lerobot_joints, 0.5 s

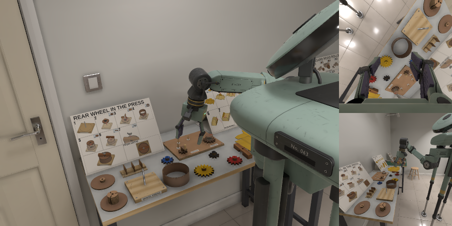R joints 56 111 -58 125 -62 91 -52, 568 119 238, 17 15 -98, 74 64 22, 75. Torso joints 619. Base. Camera -300 536 743, 86 -34 -38, -40 -91 -8
{"j1.pos": 55.6, "j2.pos": 111.2, "j3.pos": -57.7, "j4.pos": 125.2, "j5.pos": -61.5, "j6.pos": 91.5, "j7.pos": -52.0, "grip.pos": 63, "t1.pos": 618.7, "forward.pos": 0.0, "left.pos": 0.0, "turn_left.pos": 0.0}

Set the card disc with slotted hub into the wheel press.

{"j1.pos": 37.9, "j2.pos": 109.4, "j3.pos": -67.4, "j4.pos": 125.3, "j5.pos": -77.7, "j6.pos": 82.0, "j7.pos": -5.2, "grip.pos": 63, "t1.pos": 617.7, "forward.pos": 0.0, "left.pos": -0.1, "turn_left.pos": 0.0}
